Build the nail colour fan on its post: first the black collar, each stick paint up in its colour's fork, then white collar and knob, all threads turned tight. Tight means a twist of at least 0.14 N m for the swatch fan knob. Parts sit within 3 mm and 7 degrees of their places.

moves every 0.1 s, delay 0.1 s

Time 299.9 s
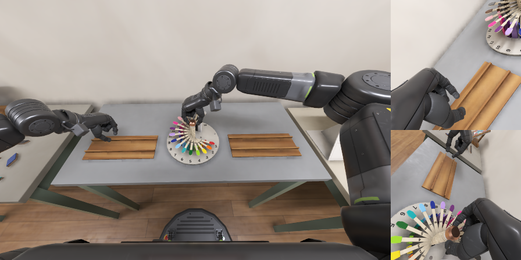C551 R499601343500600500402500520016t515524624i515567626m506544574r490540566l479539559e593546307 L418606328500600500466500406009t515470624i515436626m507457574r490460566l479461559e366553241 E500549

Rt500505500i500499500
R502500500t500505500i500500499
Rt500507498i501489497m500500499r500500499
Rt501515496i503480494m500500497r500500497l500500497
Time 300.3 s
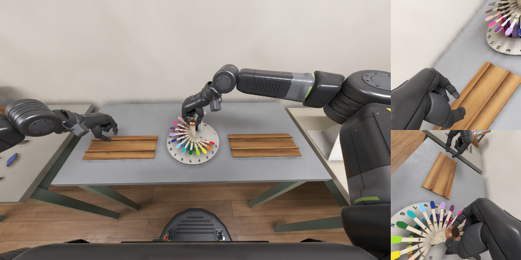C551 R499601343500600500402500520013t515527625i515566626m506544574r490540566l479539559e593546307 L418606328500600500466500406009t515470624i515436626m507457574r490460566l479461559e366553241 E500549

Rl501500497
Rt501514496m500500497r500500497
Rt501516495i503481494m500500497r500500497l501501498
Rt500510497i501486496m500500497l501500498
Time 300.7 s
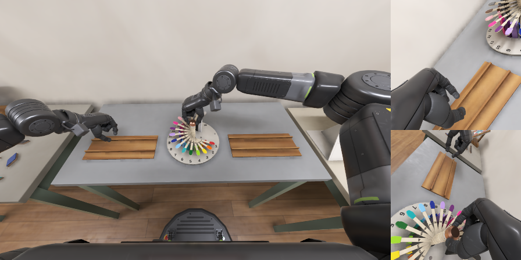C551 R499601343500600500402500520011t516528624i516564626m506544571r490540563l479539557e594546307 L418606328500600500466500406009t515470624i515436626m507457574r490460566l479461559e366553241 E500549

Rt500512497i501485496m500500497r500500497l500500498
Rt501514496i502482494m500500497r500500497l500500498
Rt501517495i503480493m500500497l500500498
Rt502519494i504478492m500500497r500501497l500501498
Rt502522493i504476491m500500497l500501498
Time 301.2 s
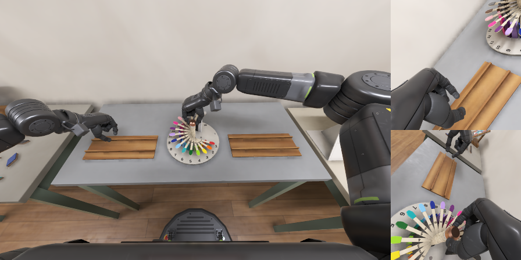C551 R499601343500600500402500520011t515528624i515564626m506544567r491540559l479540554e594546307 L418606328500600500466500406009t515470624i515436626m507457574r490460566l479461559e366553241 E500549

Rt502523492i504475490
R502499499500501500500m500501498r499501499l500501499
R502499499500509500500
R502499499500520500500
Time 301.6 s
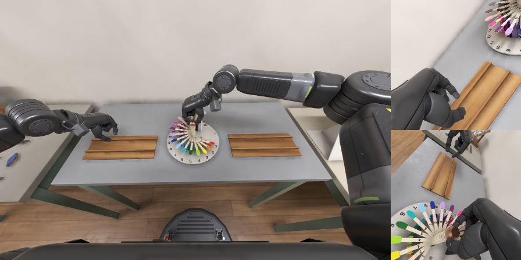C551 R499602343500600500402500520010t515528624i515564626m506544564r490541557l479541552e594546307 L419606328500600500466500406009t515470624i515436626m507457574r490460566l479461559e366553241 E500549

R502499500500529500500r500501499
R502499500500532500500e497474497
R502499499500532500500
R501499499500531500500
